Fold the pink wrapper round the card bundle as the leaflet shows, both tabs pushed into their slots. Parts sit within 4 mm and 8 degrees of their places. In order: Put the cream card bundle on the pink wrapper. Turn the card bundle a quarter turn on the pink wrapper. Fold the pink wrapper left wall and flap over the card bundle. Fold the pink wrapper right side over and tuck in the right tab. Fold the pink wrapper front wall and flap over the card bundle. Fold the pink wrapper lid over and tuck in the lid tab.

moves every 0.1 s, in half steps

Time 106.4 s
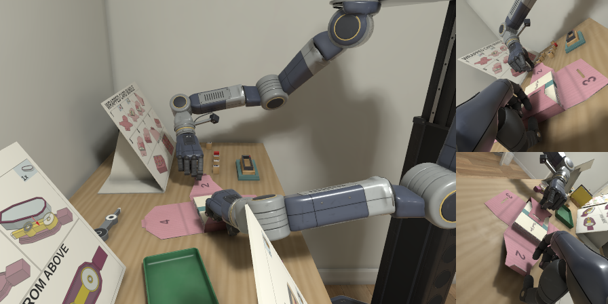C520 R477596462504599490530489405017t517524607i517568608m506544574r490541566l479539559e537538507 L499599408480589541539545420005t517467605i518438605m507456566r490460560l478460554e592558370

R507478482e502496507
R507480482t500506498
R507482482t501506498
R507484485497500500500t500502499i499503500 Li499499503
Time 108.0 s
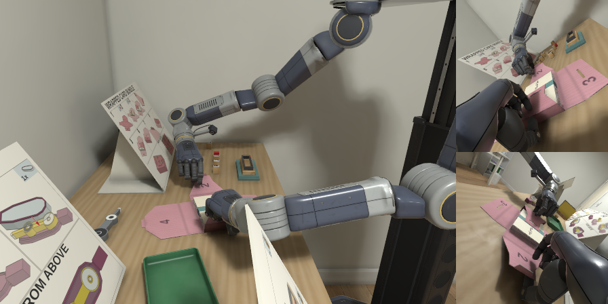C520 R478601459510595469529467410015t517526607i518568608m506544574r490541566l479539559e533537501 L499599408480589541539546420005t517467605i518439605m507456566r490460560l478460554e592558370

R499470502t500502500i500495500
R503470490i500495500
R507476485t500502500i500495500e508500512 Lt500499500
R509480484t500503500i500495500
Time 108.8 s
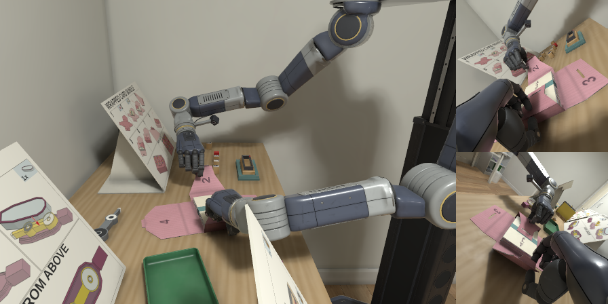C520 R479592455509596472529470409003t517532607i519557608m506543574r490541566l479539559e536538505 L499599408480589541539546420005t517467605i518438605m507456566r490460560l478460554e592558370

R504494493504500501500t500498499i500495499 Lt501500500
Rt500501499i500498499 Li500500502
R501498498t501507497i501495496m500500498r500500498l500501499
Rt501514494i502490493m500500497r500500497l500500497
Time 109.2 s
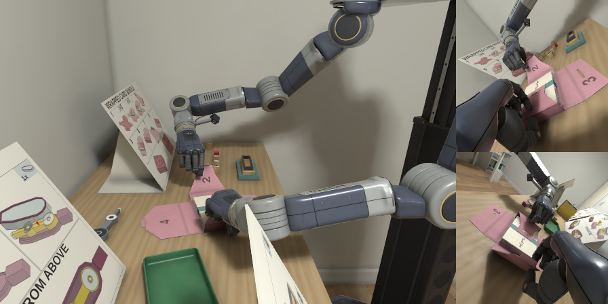C520 R479592454508596474529472408000t518535605i519552606m506543573r490541565l479539559e537539506 L499599408480589541539546420005t518467605i519438605m507456566r490460560l478460554e592558370

Rt502517491i503487491m500500497l501500497
Rt502513492m500500497r500500497l501500497 Li499500502
Rt502515492i502486492m500500497r500500497 Lt500501500
R505496488509500502500m500500497l500500498
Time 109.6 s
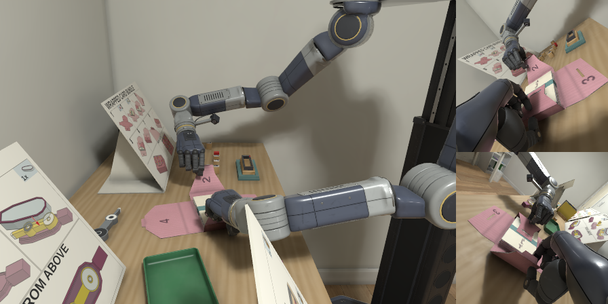C520 R479592454508596474529473408000t518538605i520551606m506543569r490540561l479539555e537539505 L499600408480589541539545420005t518467605i518439605m507456566r490460560l478460554e592558370

R512488468523500507500i503486491m500500497r500500497l500500498
R515486455533500510500i503486490m500500497l500500498
R516490453535500512500
R517496456535500512500t502515491i503486489m500500497r499501498l500501498
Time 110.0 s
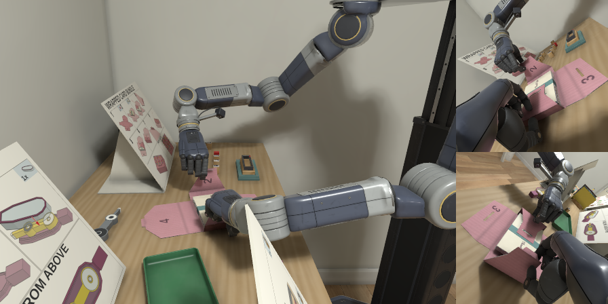C520 R482590446501600498530498405000t518538605i519551607m506544566r491540559l479539553e537539506 L499600408480589541539545420006t518468605i518440605m507456566r490460560l478460554e592558370

R515502458533500510500 Lt499499499
R515508461532500512500e476486488 Li499498501
R513512466529498512500m500501499r500501498l500501499
R511514472526498509500 Li499498502
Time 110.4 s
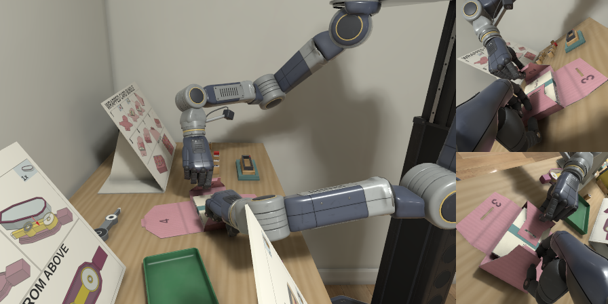C520 R484591439492597523529524407000t518537605i519551608m506544564r490542557l478541551e533537503 L499600408480589541539545420005t517467604i518439605m507456566r490460560l478460554e592558370

R510516477522500505500 Li499498502
Rt501508497i502491494 Lt500499500
R502498501496498499500t500500501i500499499m500499500r500500501
R498486511485498495500t500498500i500500499
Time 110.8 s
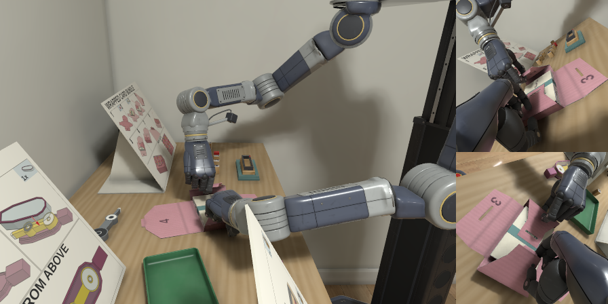C520 R484592438491596527529529409000t517536605i519553609m506544563r490542557l478541551e531536501 L499600408480589541539545420005t517467605i518438605m507456566r490460560l478460554e592558370

R497478516478500492500t500497500i500502499
R496474520478500492500t500496501i500503499
R495472522485500495500t500493501i499511500m500500502r500499502l500499502
R493470523493500496500t499485501i498518500m500500504r500497503l501497503 Lt501500500
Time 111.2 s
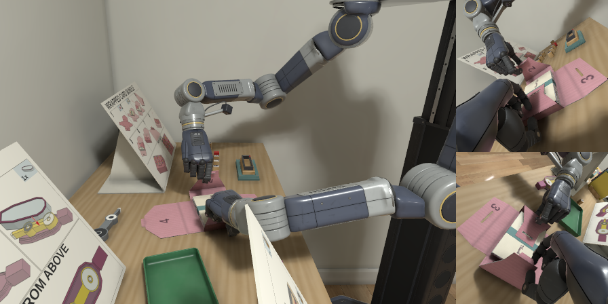C520 R483586442495599514530515406007t517530606i518560608m506543564r490541558l478540552e534537505 L499600408480589541539545420005t517467605i518438605m507456566r490460560l478460554e592558370

R493468526493500496500t498485502i498519499m500501507r500499506l500498505 Li499499502
R494464537485500495500m500500506
R500458555475500492500t499494501m500500506r500500503l501500503
R500468571469500490500t499498499m500500504r500500502l501500502e524498534
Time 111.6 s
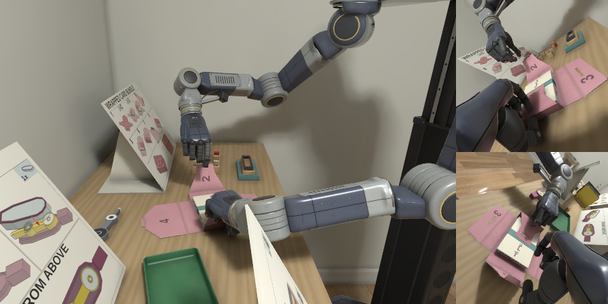C520 R482578451500600500530500405028t516516608i517575607m506543572r490540563l479539557e537536509 L499600408480589541539545420005t518467605i518438605m507456566r490460560l478460554e592558370

R493492581467500490500t501501498m500500503r500500502e519498527
R491516582467500490500t501503499r500500502l500500502e511500512 Lt500501500i499500502
R493534573468500488500r500500502e500498500
R494546556468500488500t500501500
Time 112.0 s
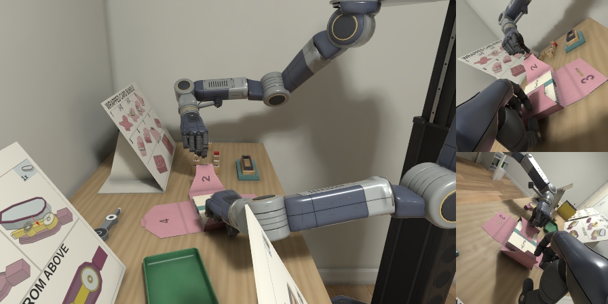C520 R481582466507597477529476407026t516518606i517576607m506543574r490540565l479538559e540536513 L499600408480589541539545420005t517468605i518439605m507456566r490460560l478460554e592558370

R494556534471500491500
R499558510480500493500
R508548478490500497500
R518530452 Lt500499500
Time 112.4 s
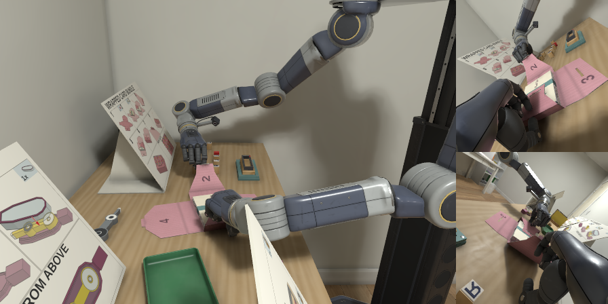C520 R481594466513591460527459413026t516519606i517576607m506543574r490540566l479539559e535536507 L499600408480589541539545420006t517468605i518439605m507456566r490460560l478460554e592558370

R522502437 Li499498502
R524486436
R522490440498500499500e520518496
R519502448494500498500
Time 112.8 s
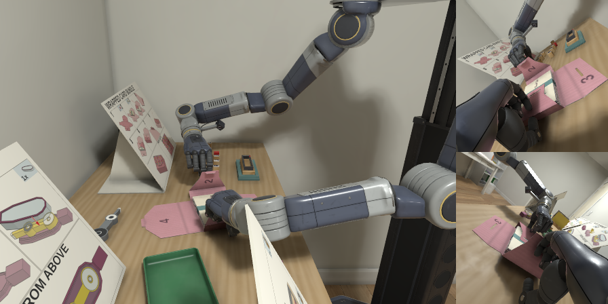C520 R485593454513591461528459413026t516519606i517576607m506544574r490540566l479539559e541542506 L499600408480589541539545420005t517467605i518439605m507456566r490460560l478460554e592558370

R515512455491500498500
R513516464485500495500
R510514479477500493500 Lt499500499
R504512493472500492500i499500501
